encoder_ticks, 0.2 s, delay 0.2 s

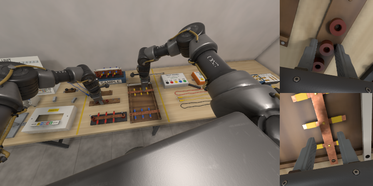R joints 96 18 -126 82 -57 10 76, 580 -209 60, 0 0 -100, 98 -19 0, 38. L joints 90 9 -124 72 -57 10 67, 585 137 22, 0 0 -100, -100 0 0, 33. Torso joints 807. Base. Camera 121 -24 645, 57 -19 -80, -32 -95 0
3143,2257,613,2982,1401,2164,2912,38,3073,2145,635,2871,1400,2163,2806,33,807,0,0,2048

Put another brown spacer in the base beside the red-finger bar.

3143,2257,613,2982,1401,2164,2912,38,3078,2147,637,2878,1397,2163,2810,1,807,0,0,2048
